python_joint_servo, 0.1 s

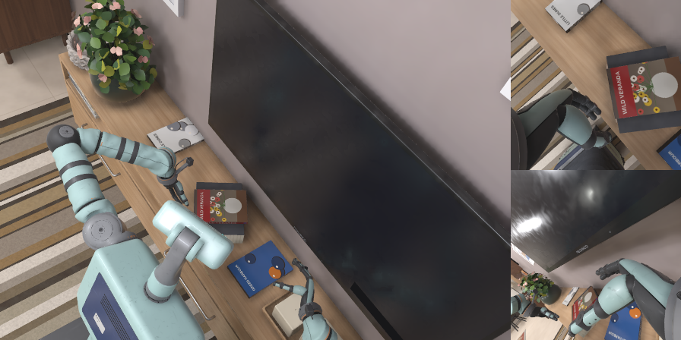R joints 39 40 2 125 -107 66 -135, 503 -91 861, -29 95 -9, 95 28 -13, 81, tips 13 -10 103, 18 89 104, 3 90 105. L joints -52 99 60 129 114 -66 146, 424 334 726, 15 -74 -65, -4 -66 75, 33, tips 12 -16 104, 17 -62 105, 4 -61 105. Torso joints 54. Camera -53 -442 2176, 42 42 -80, 81 -58 12
right.servo_j([0.673, 0.705, 0.027, 2.188, -1.863, 1.148, -2.359])
right.gripper.move(0.081)
right.move_thumb(0.013, -0.010, 0.103)
right.move_index(0.018, 0.089, 0.104)
right.move_middle(0.003, 0.090, 0.105)
left.servo_j([-0.903, 1.728, 1.042, 2.250, 1.989, -1.146, 2.545])
left.gripper.move(0.033)
left.move_thumb(0.012, -0.016, 0.104)
left.move_index(0.017, -0.062, 0.105)
left.move_middle(0.004, -0.061, 0.105)
torso.move(0.054)

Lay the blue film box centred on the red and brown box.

right.servo_j([0.679, 0.709, 0.032, 2.194, -1.865, 1.150, -2.349])
left.servo_j([-0.724, 1.682, 0.899, 2.253, 1.982, -1.168, 2.282])
torso.move(0.052)
